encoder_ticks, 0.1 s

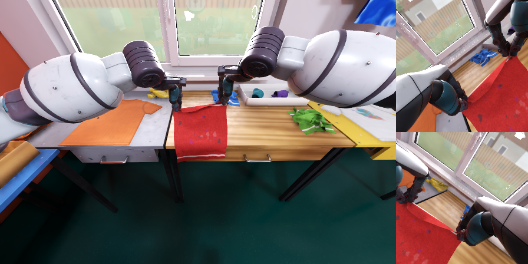R joints 128 49 -82 117 55 -73 62, 780 -109 947, 16 4 -99, 97 17 16, 0, tips 21 48 154, 31 64 155, 6 62 154. L joints 115 46 -70 118 49 -81 59, 773 93 920, 16 -2 -99, -97 17 -16, 0, tips 22 -44 154, 30 -63 155, 5 -61 155. Torso joints 266. Base. Head 0 42. Camera 265 0 1221, 74 0 -67, 0 -100 0
3502,2608,1119,3381,2673,1214,2753,0,21,48,154,31,64,155,6,62,154,3361,2568,1253,3393,2601,1132,2723,0,22,-44,154,30,-63,155,5,-61,155,266,0,0,2048,2049,2525

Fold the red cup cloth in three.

3485,2598,1115,3353,2664,1232,2740,0,22,60,150,30,54,151,6,62,154,3348,2559,1248,3365,2589,1146,2716,0,23,-57,150,29,-54,152,6,-57,152,266,0,0,2048,2049,2525
